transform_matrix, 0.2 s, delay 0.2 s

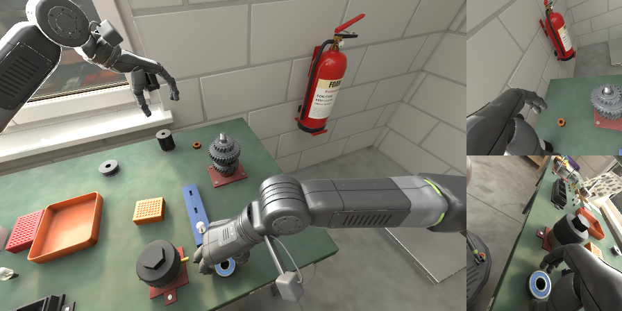R 315 74 19, 0 1 -100, -30 95 0, 52, tips 15 14 124, 24 82 125, 6 82 125, -10 40 65, -21 39 59. L 601 287 233, -5 -13 -99, -92 38 -1, 75, tips 15 -2 124, 24 -92 126, 7 -91 125, -10 -41 66, -22 -39 60. Base. Head 10 32. Camera 198 17 477, 69 15 -71, 17 -98 -4
right matrix: -0.955 -0.297 0.001 0.315 -0.297 0.955 0.005 0.074 -0.002 0.005 -1.000 0.019; gripper: 0.052; thumb: 0.015 0.014 0.124; index: 0.024 0.082 0.125; middle: 0.006 0.082 0.125; ring: -0.010 0.040 0.065; little: -0.021 0.039 0.059
left matrix: -0.382 -0.923 -0.048 0.601 -0.914 0.385 -0.128 0.287 0.136 -0.005 -0.991 0.233; gripper: 0.075; thumb: 0.015 -0.002 0.124; index: 0.024 -0.092 0.126; middle: 0.007 -0.091 0.125; ring: -0.010 -0.041 0.066; little: -0.022 -0.039 0.060
base: 0.000 0.000 0.000
head: 0.175 0.558

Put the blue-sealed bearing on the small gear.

right matrix: -0.955 -0.297 0.001 0.315 -0.297 0.955 0.006 0.074 -0.003 0.005 -1.000 0.016; gripper: 0.059; thumb: 0.015 0.009 0.125; index: 0.024 0.084 0.126; middle: 0.006 0.084 0.125; ring: -0.010 0.040 0.066; little: -0.021 0.039 0.060
left matrix: -0.382 -0.923 -0.048 0.601 -0.914 0.385 -0.128 0.287 0.137 -0.005 -0.991 0.233; little: -0.021 -0.039 0.060
